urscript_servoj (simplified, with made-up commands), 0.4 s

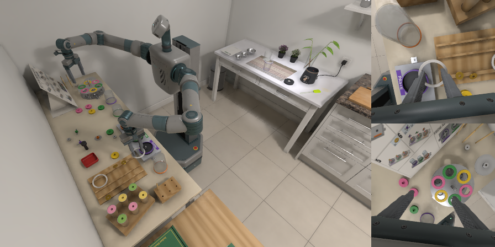R joints 101 63 -85 96 -84 103 -95, 581 -456 208, 0 0 -100, -78 -62 0, 108. L joints 99 58 -102 113 -91 89 -36, 552 358 89, 1 11 -99, 100 -1 1, 43. Torso joints 678. Base. Camera 763 1060 1048, -44 -53 -72, -77 63 0
right: servoj([1.7550, 1.1079, -1.4875, 1.6739, -1.4629, 1.8048, -1.6577])
right: rq_move(40)
left: servoj([1.7366, 1.0068, -1.7794, 1.9680, -1.5884, 1.5528, -0.6219])
left: rq_move(169)
set_torso([0.678])
set_base([0.000, 0.000, 0.0000])

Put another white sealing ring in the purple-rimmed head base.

right: servoj([1.7564, 1.1052, -1.4873, 1.6696, -1.4629, 1.8069, -1.6593])
left: servoj([1.7242, 1.0917, -1.7631, 2.1791, -1.5484, 1.4886, -0.4960])
left: rq_move(165)
set_torso([0.677])
